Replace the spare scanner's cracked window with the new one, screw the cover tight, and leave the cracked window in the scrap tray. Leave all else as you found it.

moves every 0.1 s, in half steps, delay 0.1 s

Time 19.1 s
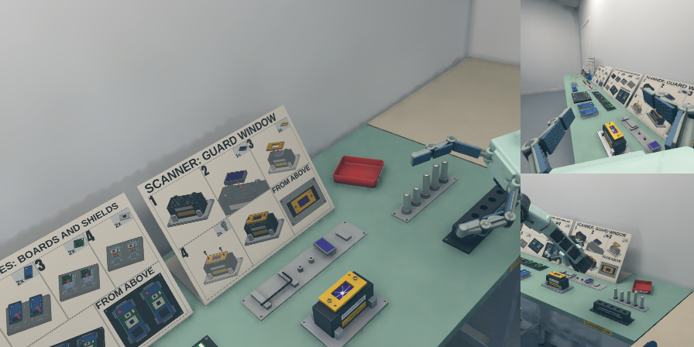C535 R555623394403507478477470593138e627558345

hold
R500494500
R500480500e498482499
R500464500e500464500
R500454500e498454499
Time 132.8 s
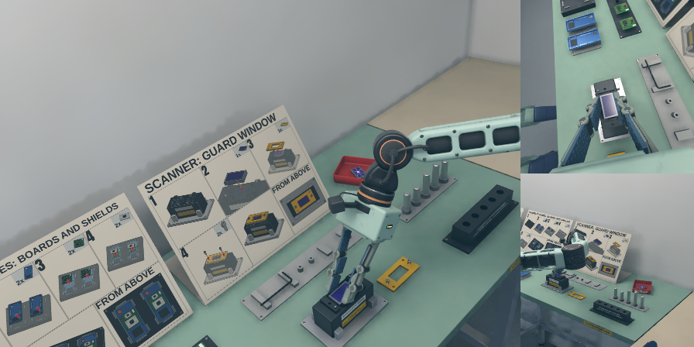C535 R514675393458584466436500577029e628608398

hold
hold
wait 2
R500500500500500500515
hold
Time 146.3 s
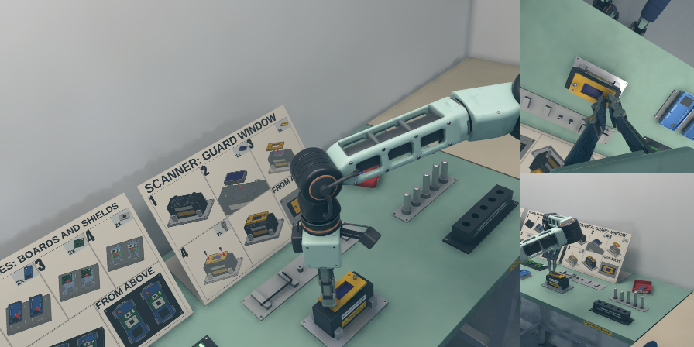C535 R507672387500600500482500402007e594592400

R500500500499614502500
R500500500499618502500e498466486
R500500500500618500500
R500500500500618500500
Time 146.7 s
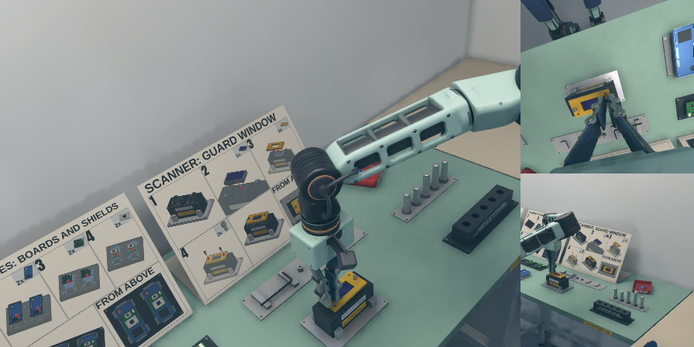C535 R507672387500600500414500448007e593585397

R500500500499616502500
R500500500500616500500
R500500500500618500500e489464475
R500500500502618501500
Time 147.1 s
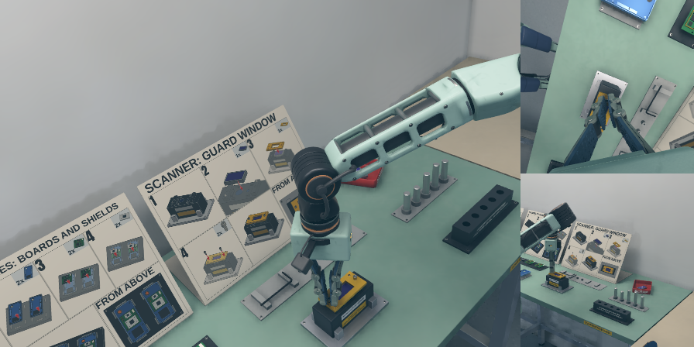C535 R507672387500600500405500532007e591576392

R500500500502620501500
R500502500500618500500
R500502500500616500500
R500502500500616500500
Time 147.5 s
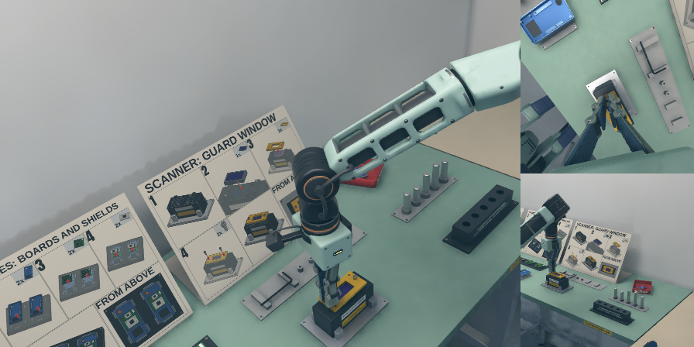C535 R507672388500600500466500594007e588568385

R500502500500618500500
R500502500500618500500
R500502500501618498500
R500502500501618498500
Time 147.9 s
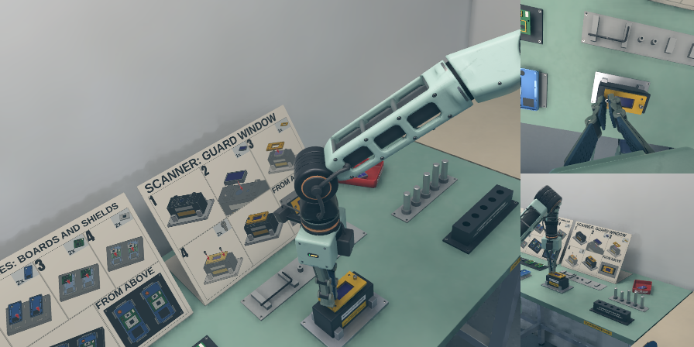C535 R507672388499600499551501586007e584560377

R500502500500618500500
R500502500500620500500
R500502500501618498500
R500502500501616498500e480486476
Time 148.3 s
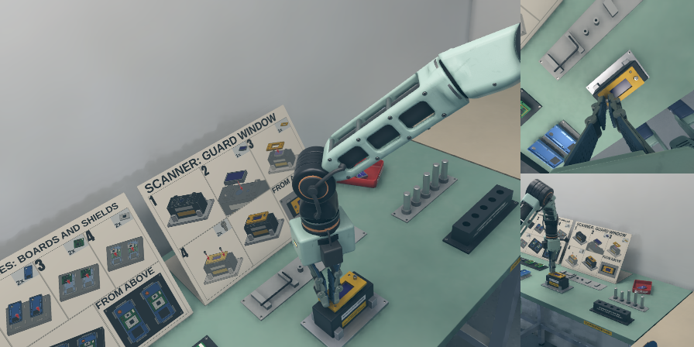C535 R507672388499600499599501515007e579554369

R500502500500618500500e492494490
R500502500500618500500e496500498
R500502500500620500500e499502502
R500502500500608500500
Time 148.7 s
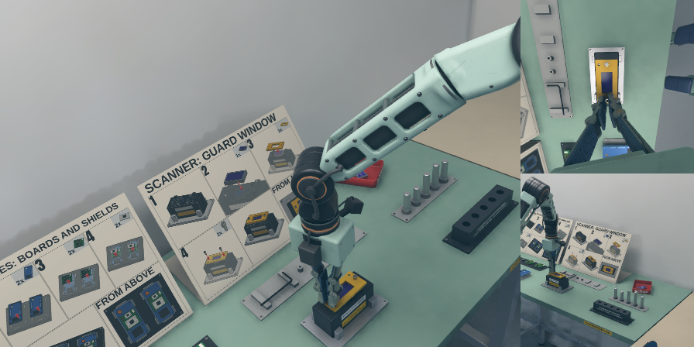C535 R507672388500600500574500433007e576552366

R499502502500570500500
hold
R499502502500504500500
hold
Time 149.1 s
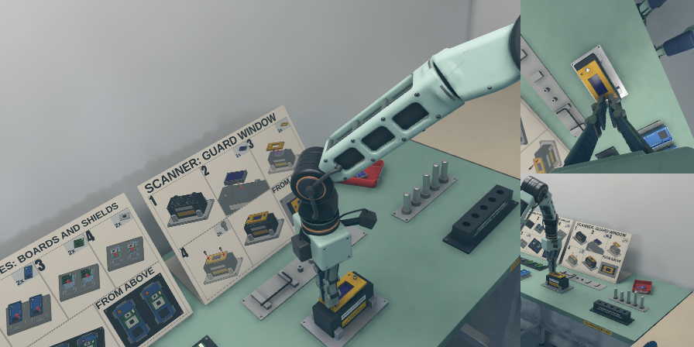C535 R507672388500600500540500408007e575551364

hold
R499502502500498500515
R497502501501498498509
hold
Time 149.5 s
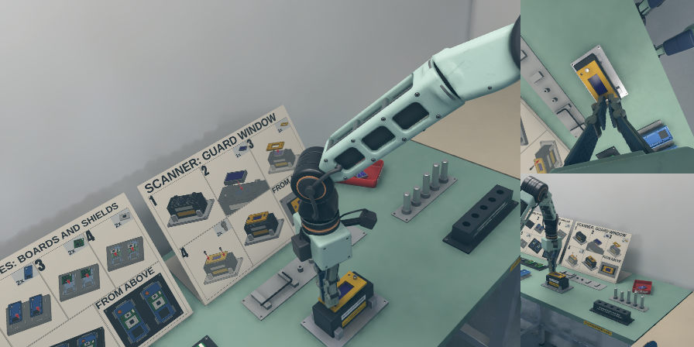C535 R507672388500600500539500408007e575551364

hold
hold
hold
hold
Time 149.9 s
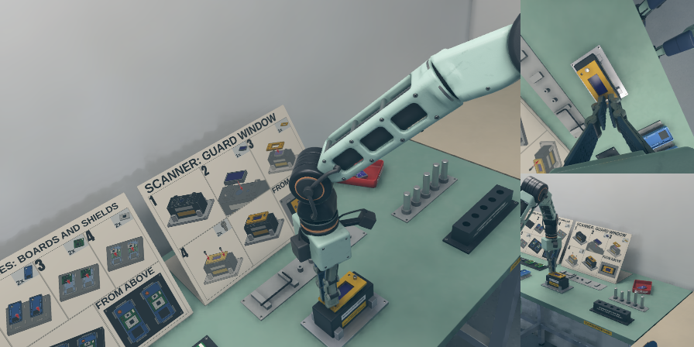C535 R507672388500600500540500408010e574551364

R500500500
R502500501500490500500
R502500501500450500500e516508518
R500500500500408500500
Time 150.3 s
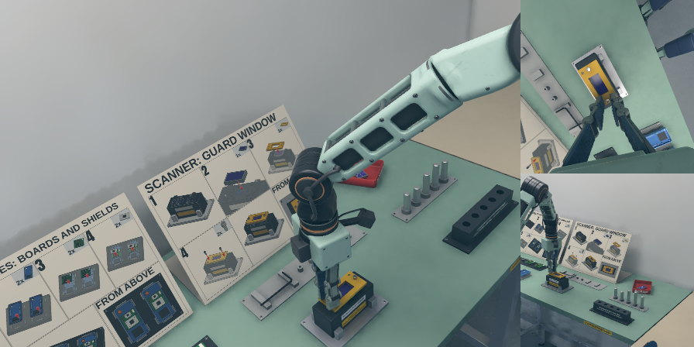C535 R507672388500600500546500411016e575551364

R500500500500386500500
R500500500500382500500
R500500500500380500500
R500500500500382500500
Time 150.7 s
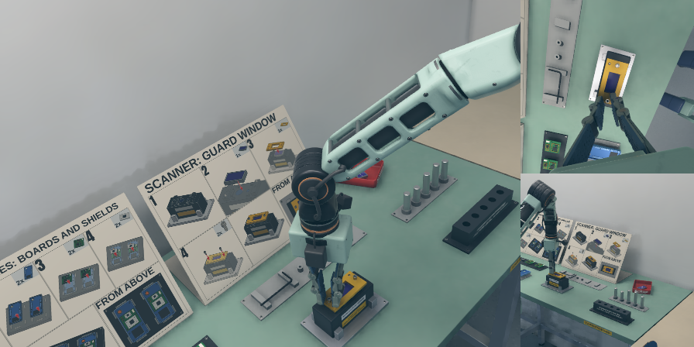C535 R507672388500600500597500475016e579555371

R500502500500382500500e524534542
R500502500500382500500
R500500500500382500500
R500500500501382498500
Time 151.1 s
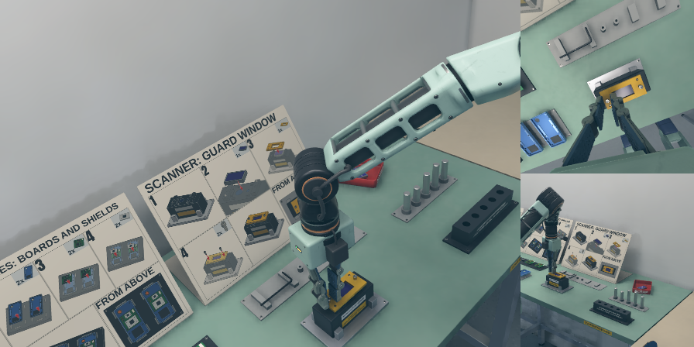C535 R507672388499600500580500560016e585561379

R500500500501382498500
R500500500500384500500e518544537
R500500500500382500500
R500502500500380500500
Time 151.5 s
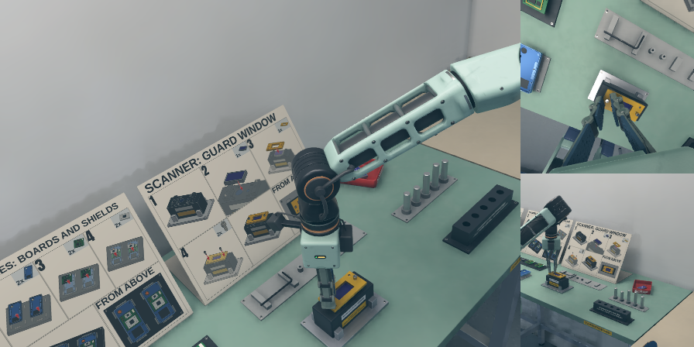C535 R507672388500600500505500600016e589569387

R500500500501382498500
R500500500501382498500
R500500500501384498500e508544526
R500500500501382498500
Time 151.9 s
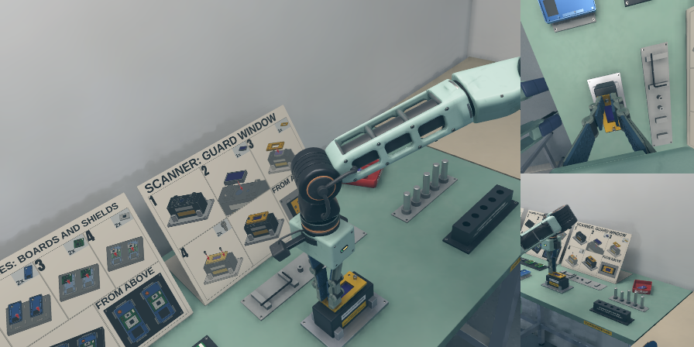C535 R507672388500600500426499567016e592578393

R500500500501382498500
R500500500501382498500
R501502498499382497500e504542520
R500502500498382499500
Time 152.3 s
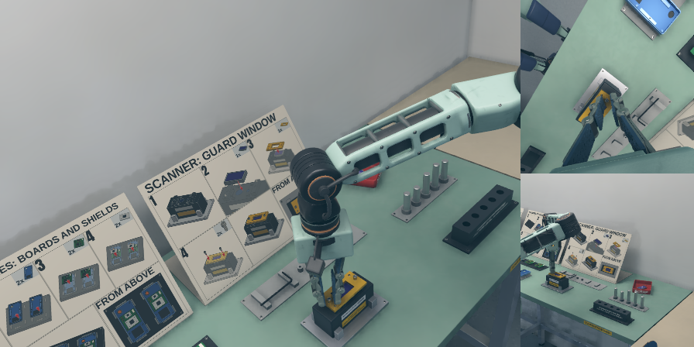C535 R507672387500600501401500484016e593586397

R500500500500384500500
R500500500501380498500e500534513
R500500500501382498500
R500502500501390498500
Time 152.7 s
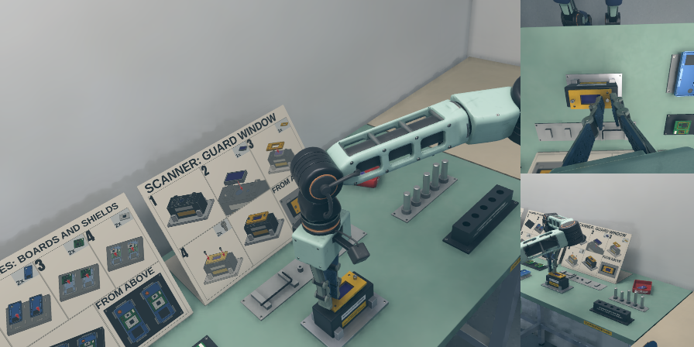C535 R507672387500600500449500414016e594595401

R500500500502430501500e500518504
R501500498500474500500
hold
hold
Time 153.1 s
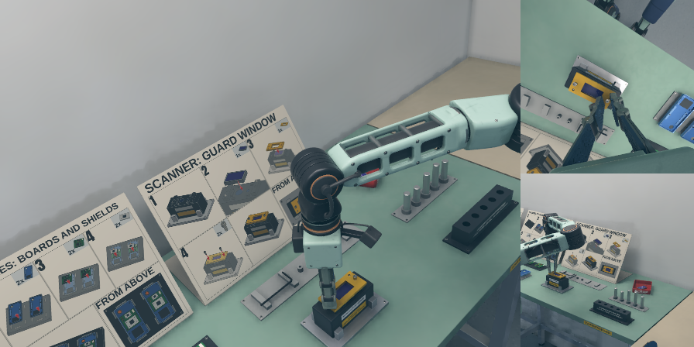C535 R507672387500600500490500401016e594599402

R498500499500502500484
hold
hold
hold
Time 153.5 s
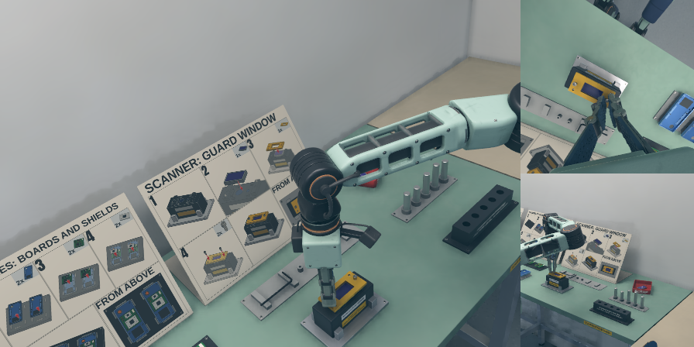C535 R507672387500600500489500401008e594599402

hold
hold
R500500500500508500500
R500500500500548500500
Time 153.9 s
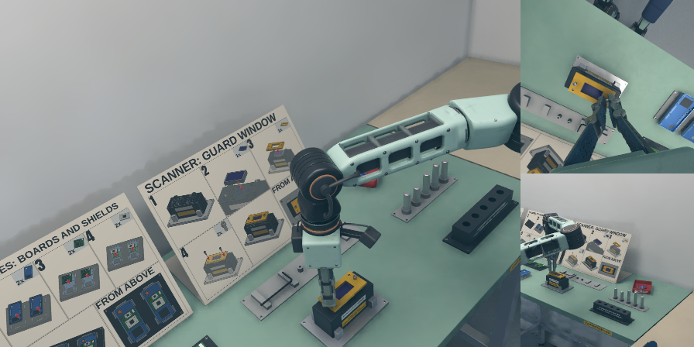C535 R507672387500600500488500401007e594599402

R500500500500592500500e499478493
R500500500500614500500
R500500500500618500500
R500500500499618502500e499468488
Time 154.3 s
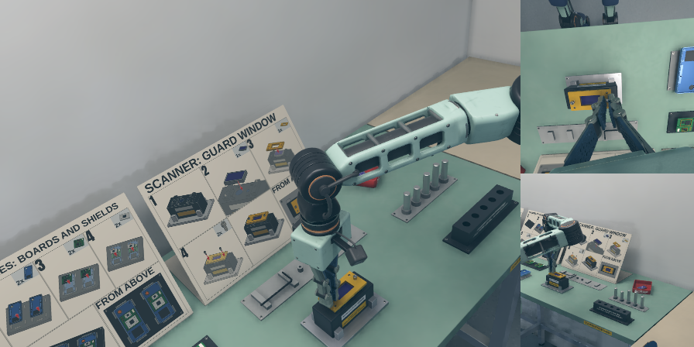C535 R507672387500600500429500430007e593594400

R500500500499618502500
R500500500499616502500
R500500500500616500500e495464482
R500500500500616500500
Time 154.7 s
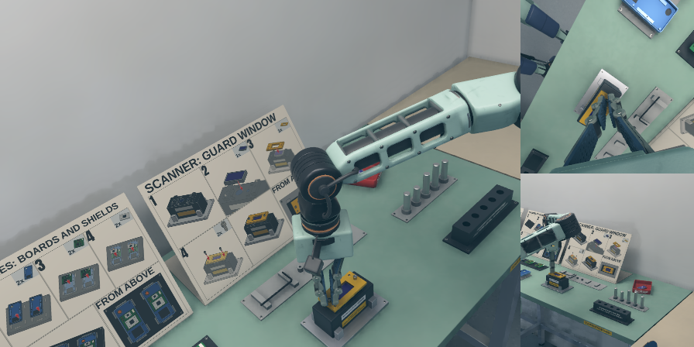C535 R507672387500600500401500510007e593586397

R500500500500618500500
R500500500502618501500e492462479
R500500500502618501500
R500500500500618500500
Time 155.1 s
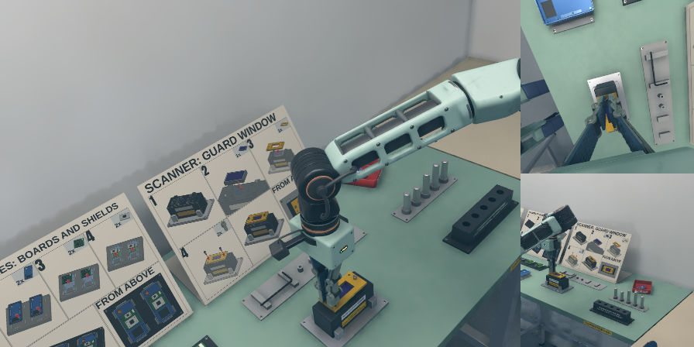C535 R507672387500600500445500583007e591578393

R500500500500616500500
R500500500500618500500
R500500500502616501500e485462471
R500500500502616501500
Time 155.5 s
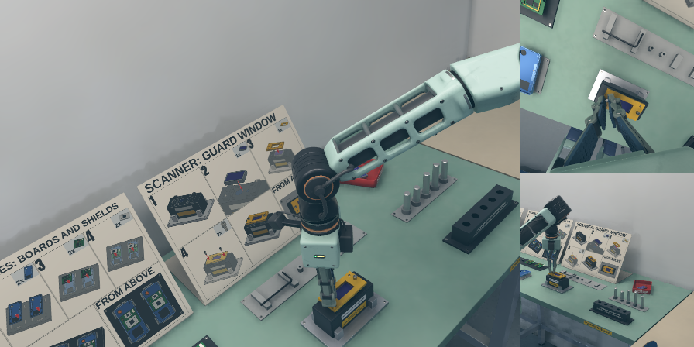C535 R507672387500600500529500596007e589569387

R499500502500618500500
R499500502500618500500
R499502502500616500500
R500502500500618500500
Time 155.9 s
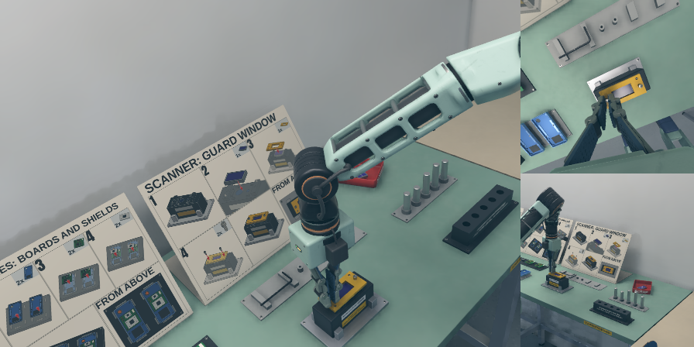C535 R507672388500600499592500539007e585562380

R500502500501618498500
R500502500501618498500e477476465
R499502502501616498500
R499502502500616500500
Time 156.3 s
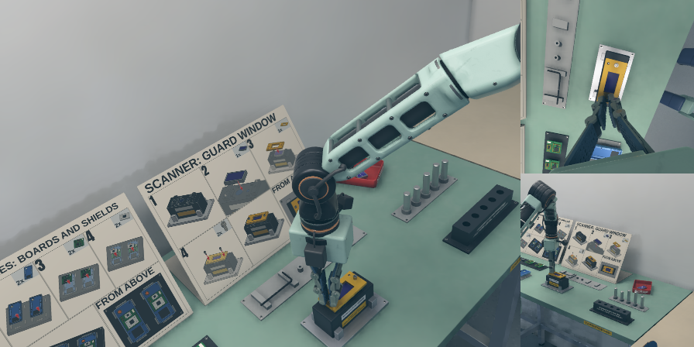C535 R507672388500600499588500453007e580555372

R499502502502610501500
R499500502503568499500
hold
R499500502500502500500
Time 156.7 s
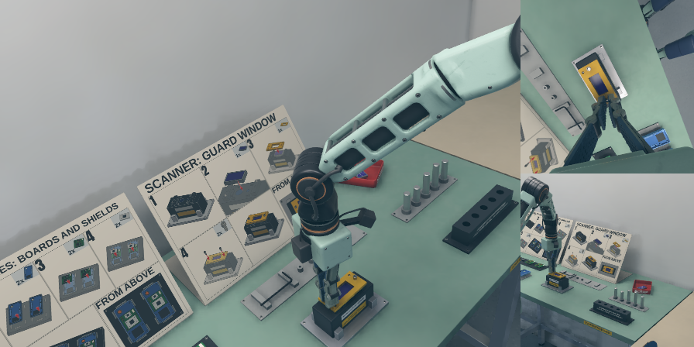C535 R507672388500600500543500410007e575552365

hold
R499500502500500500514
R499500502500500500509
hold
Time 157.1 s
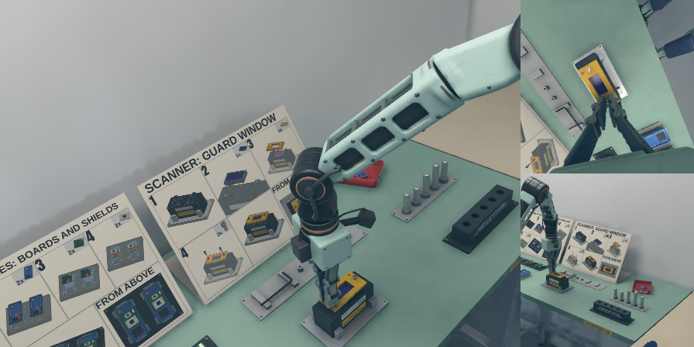C535 R507672388500600500543500410011e575552365

hold
R501502498500492500500
R501502498500450500500
R500500500500406500500
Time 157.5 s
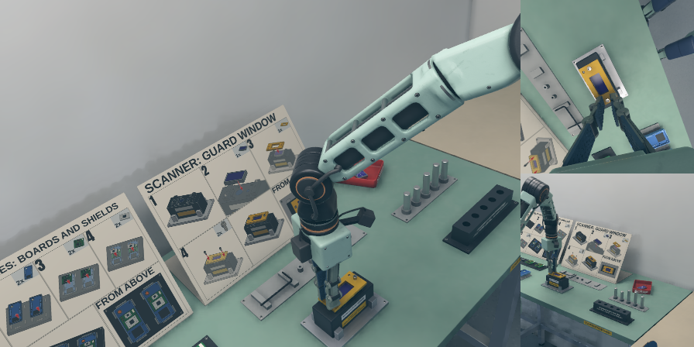C535 R507672388500600500549500413016e575552365

R500500500500386500500e526522539
R500500500500384500500
R500500500500382500500
R501500498500382500500
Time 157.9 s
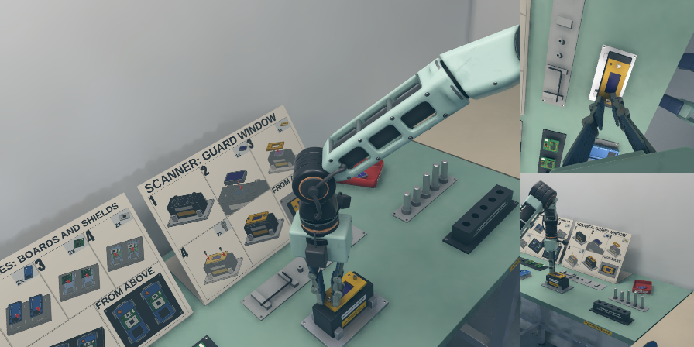C535 R507672388500600500598500479016e580556372

R501502498500382500500
R500502500500382500500
R500500500501382498500e522538539
R500500500501382498500
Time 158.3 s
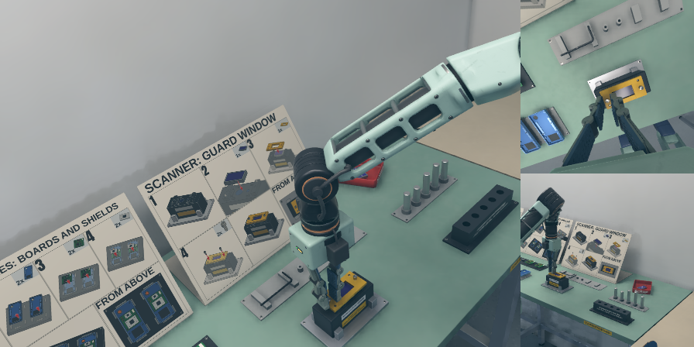C535 R507672388500600500578500562016e585562380

R500500500500382500500
R500500500500382500500
R500500500500382500500
R500502500501382498500e513546533
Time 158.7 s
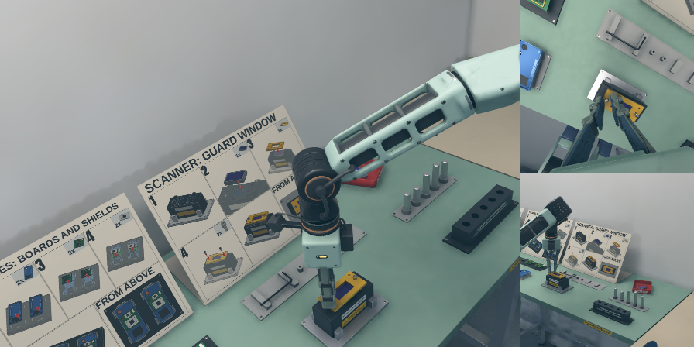C535 R507672388500600500501500600016e589570387

R500502500501384498500
R500500500499382497500
R500500500500380500500
R500500500500382500500e509544524
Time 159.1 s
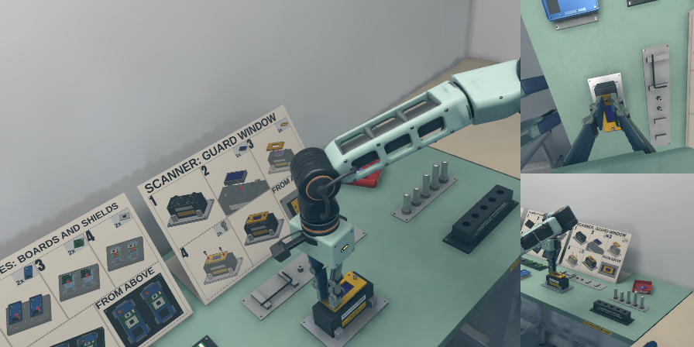C535 R507672388500600500423500564016e592579394

R501500498501384498500
R500502500501382498500
R500502500501382498500
R500500500501380498500e501540516
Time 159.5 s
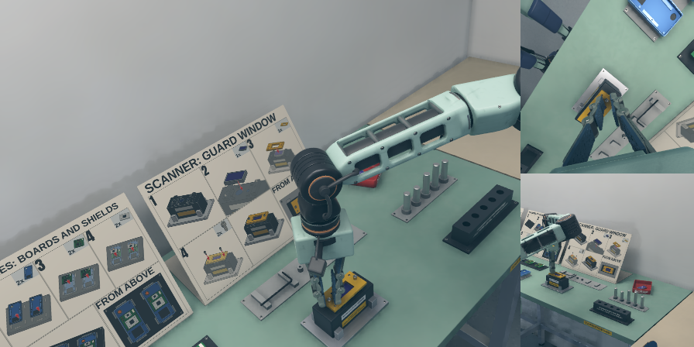C535 R507672387500600500402500482016e593588398

R498500499501382498500
R500500500501382498500
R500500500501382498500e501532512
R500500500501388498500
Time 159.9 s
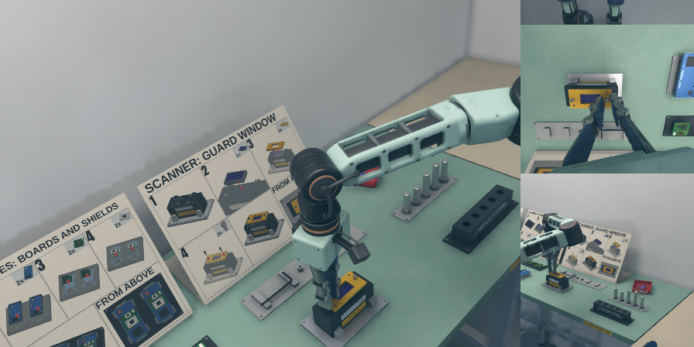C535 R507672387500600500452500412016e594595401

R500502500498432499500
R500500500500476500500
hold
hold
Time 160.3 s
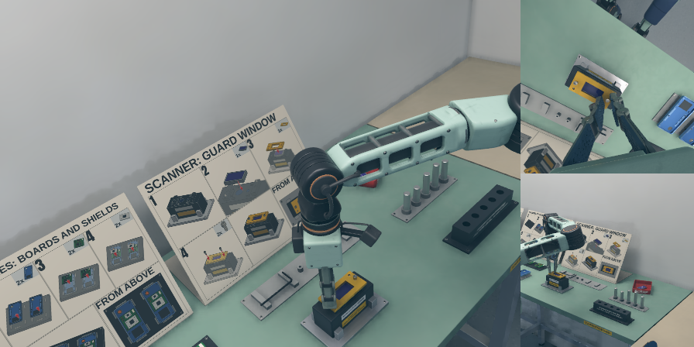C535 R507672387500600500492500400016e594599402

R500500500500500500484
R501500498
hold
hold
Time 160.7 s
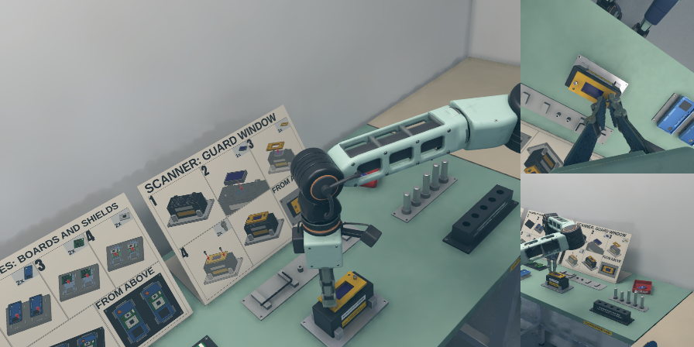C535 R507672387500600500493500400008e594599402

hold
hold
R500500500500508500500
R500500500500550500500e497492497
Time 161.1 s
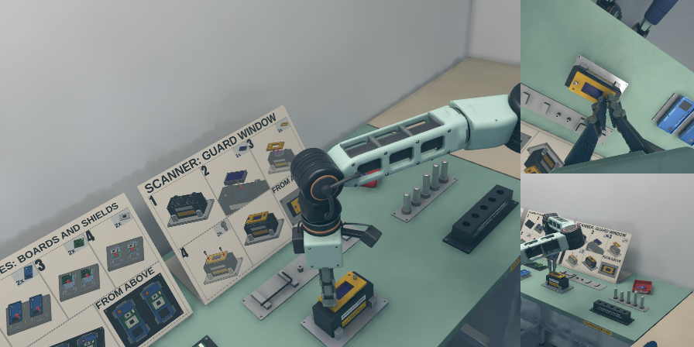C535 R507672387500600500492500400007e594599402

R500500500500594500500
R500500500500614500500
R500500500499616502500e501468489
R500500500499618502500
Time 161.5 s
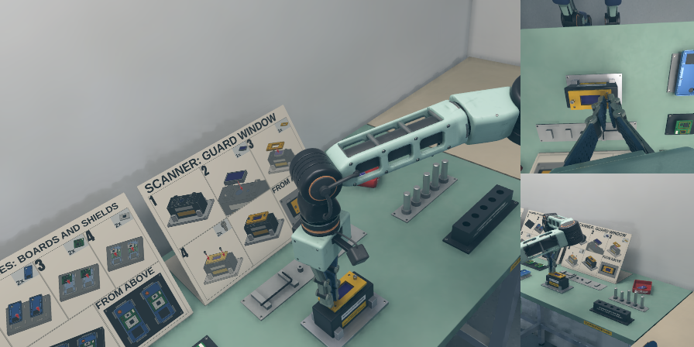C535 R507672387500600500431500428007e593595401

R500500500499618502500e499470488
R500500500500618500500
R500500500500616500500
R500500500499618502500
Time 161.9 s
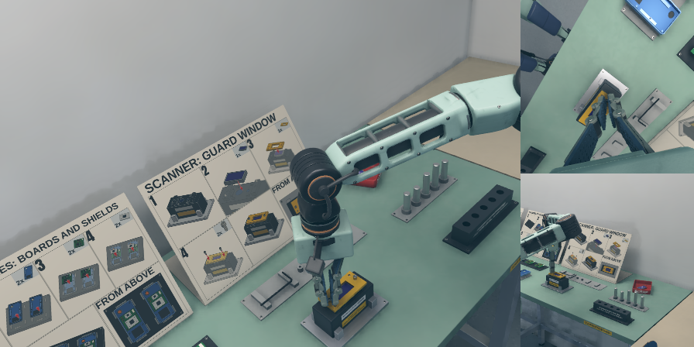C535 R507672387500600500400500508007e593588398

R500500500499618502500e495466482
R500500500500618500500
R500502500500618500500
R500502500500618500500
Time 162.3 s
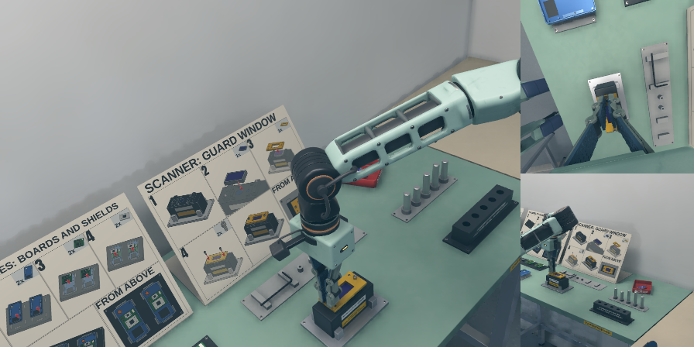C535 R507672387500600500443500582007e592579394

R500502500500616500500e488462474
R500502500500620500500
R500502500500618500500
R500502500500618500500
